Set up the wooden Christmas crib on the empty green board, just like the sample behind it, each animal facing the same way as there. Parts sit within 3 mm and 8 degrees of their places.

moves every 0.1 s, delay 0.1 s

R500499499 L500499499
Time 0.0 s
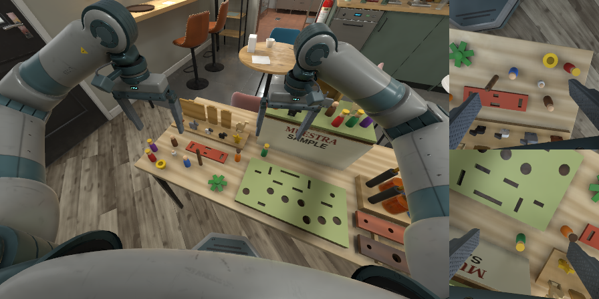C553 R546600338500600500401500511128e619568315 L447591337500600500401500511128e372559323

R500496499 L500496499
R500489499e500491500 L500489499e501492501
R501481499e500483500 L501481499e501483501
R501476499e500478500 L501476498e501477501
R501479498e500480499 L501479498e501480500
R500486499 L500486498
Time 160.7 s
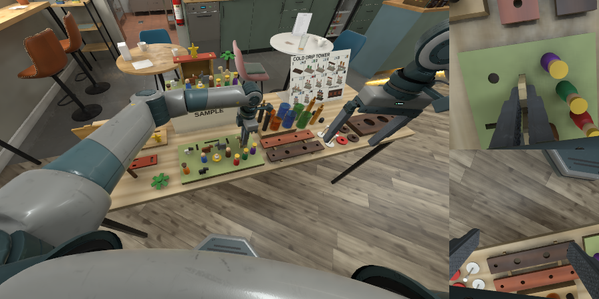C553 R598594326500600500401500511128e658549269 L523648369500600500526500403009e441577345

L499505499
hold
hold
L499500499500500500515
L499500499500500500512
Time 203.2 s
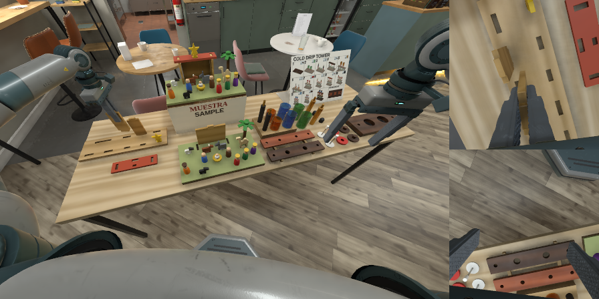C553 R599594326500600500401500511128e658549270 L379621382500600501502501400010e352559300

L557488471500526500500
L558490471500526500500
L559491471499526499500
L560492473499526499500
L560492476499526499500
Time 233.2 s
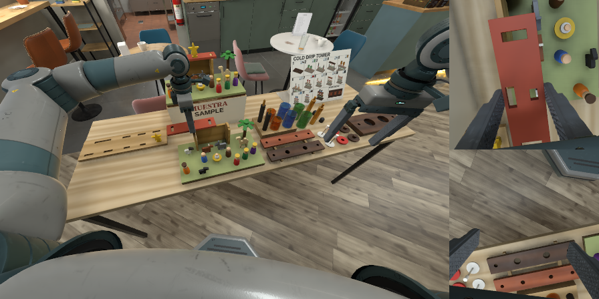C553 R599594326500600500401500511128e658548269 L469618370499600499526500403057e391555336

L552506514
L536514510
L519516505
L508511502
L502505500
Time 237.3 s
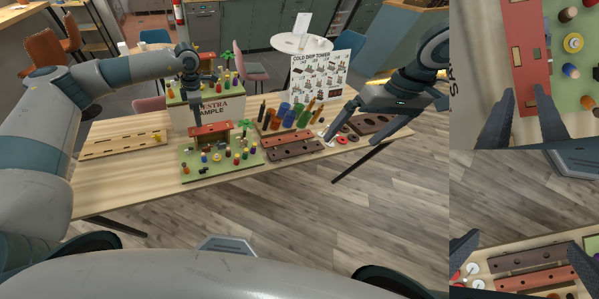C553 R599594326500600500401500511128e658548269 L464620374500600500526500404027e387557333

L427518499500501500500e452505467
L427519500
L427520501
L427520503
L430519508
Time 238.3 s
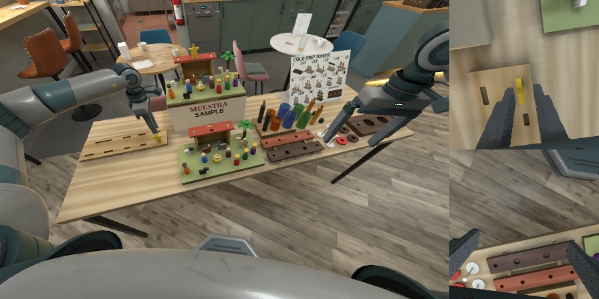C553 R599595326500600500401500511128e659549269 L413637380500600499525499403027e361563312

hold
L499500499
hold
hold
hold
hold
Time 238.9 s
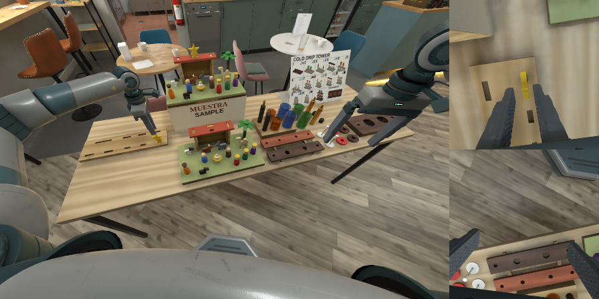C553 R599595326500600500401500511128e658549269 L411638380500600500526500403027e361563312

L501499499
hold
hold
L501499499
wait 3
L500509499
L500519498501501500500
L500530498
L500533498
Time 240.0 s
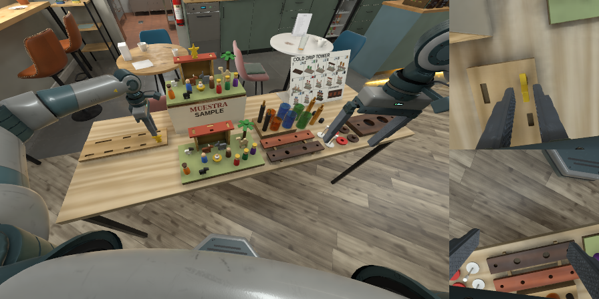C553 R599595326500600500401500511128e658549269 L411643380500600500525500403027e361566312

L500530498e504510503
L500523499
L500514499
hold
hold
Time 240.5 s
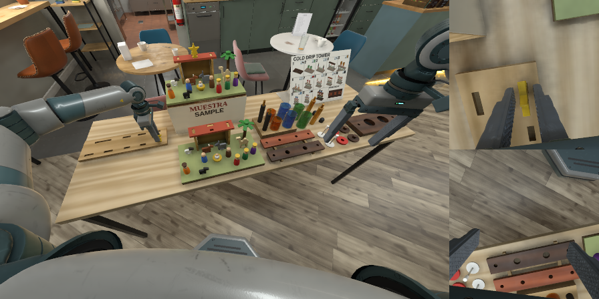C553 R599594326500600500401500511128e658549269 L411652380500600500525500403027e362568312

hold
hold
L500499499500500500473
hold
hold
hold
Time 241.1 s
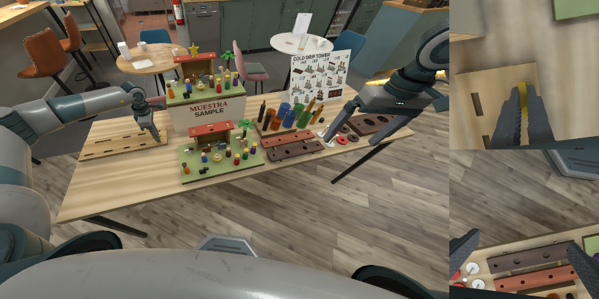C553 R599594326500600500401500511128e658549269 L411652380500600500525500403010e362568312

L500492499
L500478499
L500460498
L502444495
L507438486
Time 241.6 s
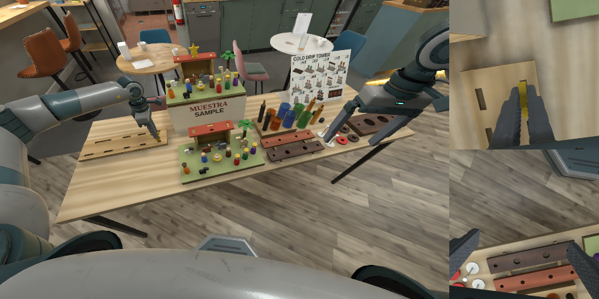C553 R599594326500600500401500511128e658549269 L412642379500600501525501403010e361564311

L514442472
L526454461499500500500
L539465458
L551474464e513490515
L562479476e525492528
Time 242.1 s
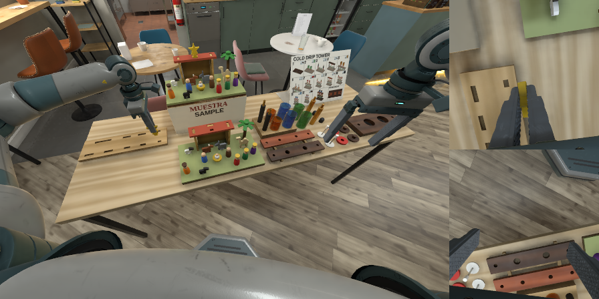C553 R599594326500600500401500511128e658549270 L423624367500600501525501403010e359558310

L568481488e536493538
L571482496499499499500e543495542
L572482503e548494543
L572481506
L571483509
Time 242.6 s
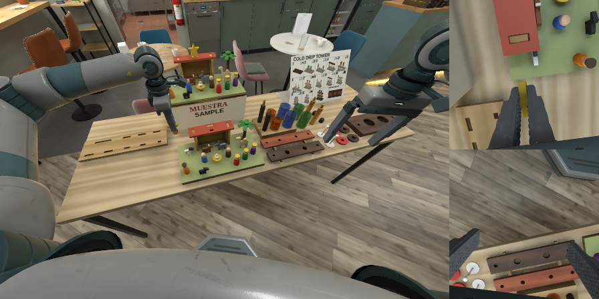C553 R599595326500600500401500511128e658549269 L451617365500600500526500403010e375555326

L571483510
L570485510
L567489510
L557497508
L542506506
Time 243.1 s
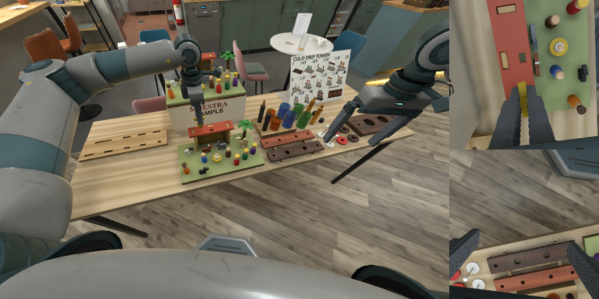C553 R599595326500600500401500511128e658549269 L478612369500600499526499403010e399553339

L525510503
L511508501
hold
L500500499500499500500
hold
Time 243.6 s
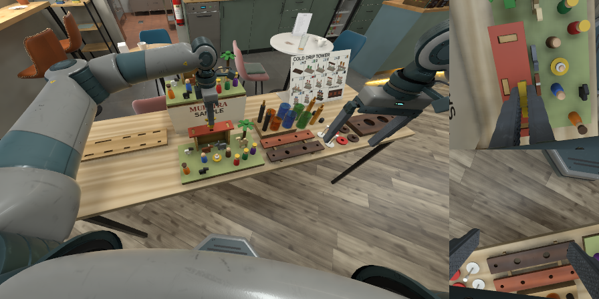C553 R599595326500600500401500511128e658549269 L485615370500600500526500403010e405554342

L499499499
hold
L499502499
L499504499
L499506499
L499506500501500500500
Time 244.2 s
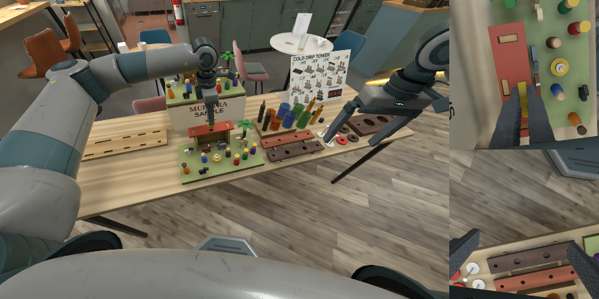C553 R599595326500600500401500511128e658549269 L485616370500600499527499404010e405555342

L499507500
L499506499
L499506499
L499504499
L499504499
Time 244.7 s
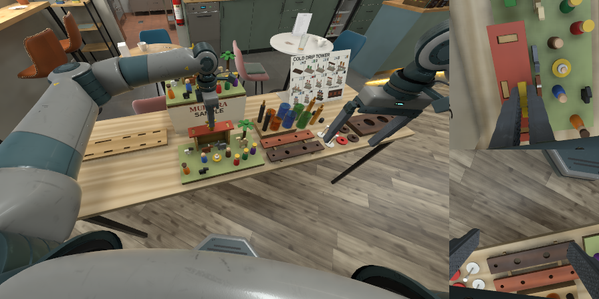C553 R599595326500600500401500511128e658549269 L485619371500600500527500404010e405556342

L499504499
L499504499
L499504499
L498503499
L499503499
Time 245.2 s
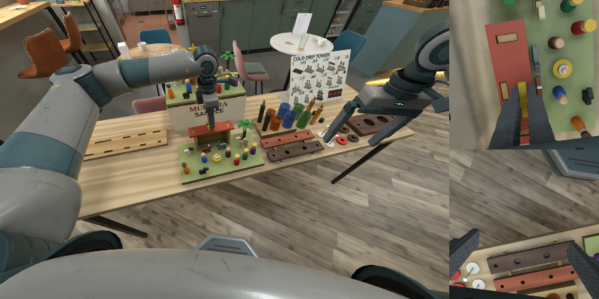C553 R599595326500600500401500511128e658549269 L485620371500600500527500404010e405557342

L499502499
hold
hold
L499500499500500500514
L499500499500500500511
hold
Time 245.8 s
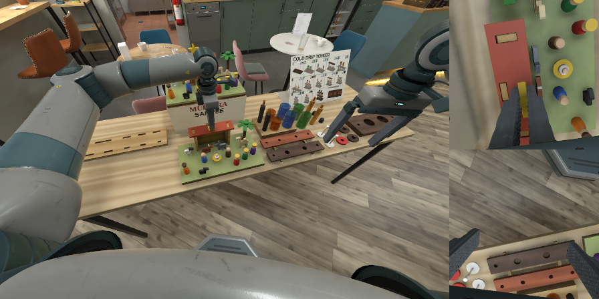C553 R599595326500600500401500511128e658549269 L485621371500600500527500404022e405558342

hold
L499492499
L499479499
L498462499
L496447497
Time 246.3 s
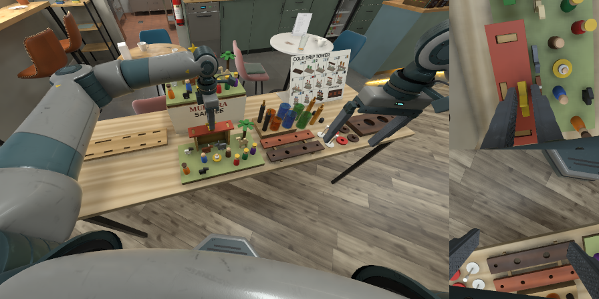C553 R599595326500600500401500511128e658549269 L485618370500600500527500404021e405555342

L487442491e490468496
L473446483e477469490
L458459475
L447474468
L441487465499500500540
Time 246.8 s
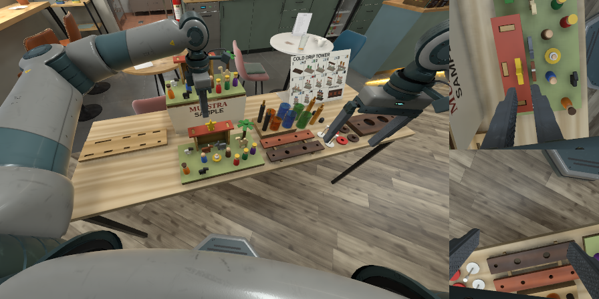C553 R599595326500600500401500511128e658549269 L476598365500600501526501404021e394544337

L438496463499500500540
L438499462499500500540
L437501461499500500540
L437502461499500500540
L437502462499500501529
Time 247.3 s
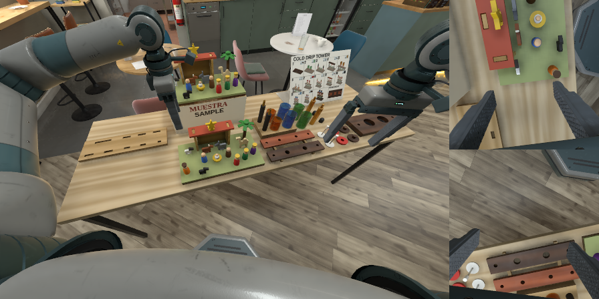C553 R599594326500600500401500511128e658549269 L452596351501600501526501404109e370546321

L439503463e450503449
L443504465
L451506469
L463509476
L476509484
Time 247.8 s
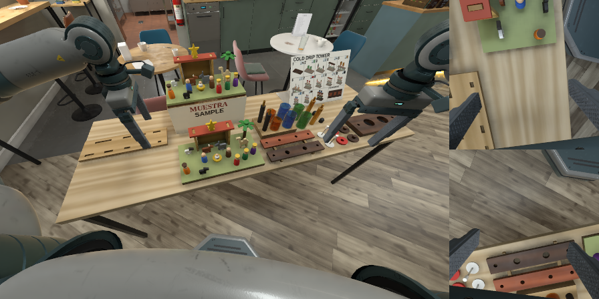C553 R599595326500600500401500511128e658549270 L429598338500600501526501404128e352548301

L487506492
hold
hold
hold
hold
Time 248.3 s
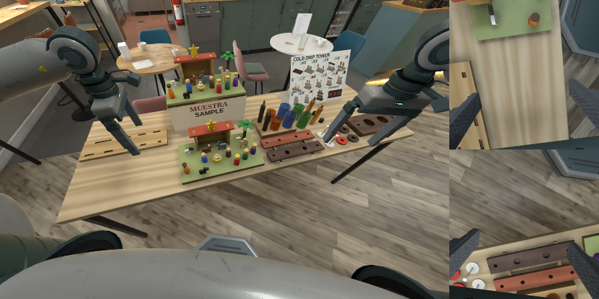C553 R599595326500600500401500511128e658549270 L424600335500600500526500404128e350549298

hold
hold
hold
hold
hold
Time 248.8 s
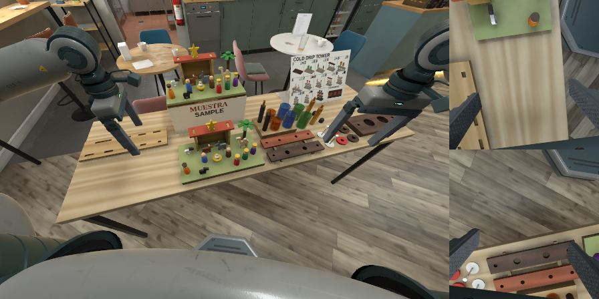C553 R599595326500600500401500511128e658549270 L424600335500600500526500404128e350549298

hold
hold
hold
hold
hold
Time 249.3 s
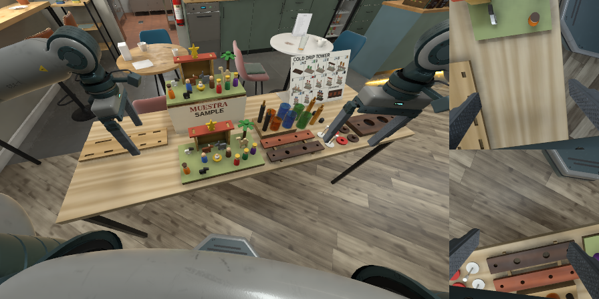C553 R599595326500600500401500511128e658549270 L424600335500600500526500404128e350549298

done
